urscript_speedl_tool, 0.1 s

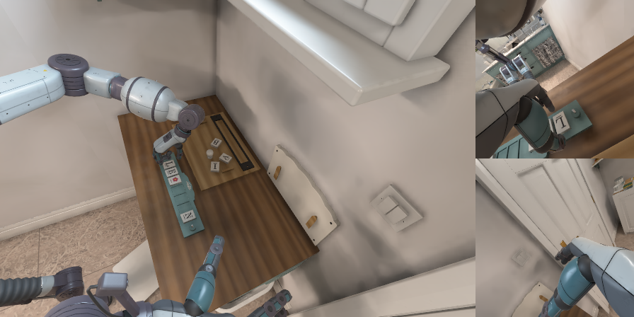R 55 432 93, 53 40 75, 78 10 -61, 119, tips 21 -14 152, 30 130 154, 6 130 155. L -230 797 616, 2 100 1, 90 -2 44, 38, tips 21 -18 153, 21 -98 154, 9 -55 92. Base. Camera 855, 7 78 62, 100 -9 0

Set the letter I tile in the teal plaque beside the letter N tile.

speedl(in_tool([0.000, 0.000, 0.000, 0.00, 0.00, 0.00]), a=5) # right
rq_move(0) # right
set_thumb([0.000, 0.000, 0.000]) # right
set_index([0.000, 0.000, 0.000]) # right
set_middle([0.000, 0.000, 0.000]) # right
speedl(in_tool([-0.074, 0.132, -0.090, 0.04, 0.01, -0.89]), a=5) # left
rq_move(173) # left
set_thumb([0.000, 0.000, 0.000]) # left
set_index([0.000, 0.000, 0.000]) # left
set_middle([0.000, 0.000, 0.000]) # left
set_base([0.000, 0.000, 0.00])
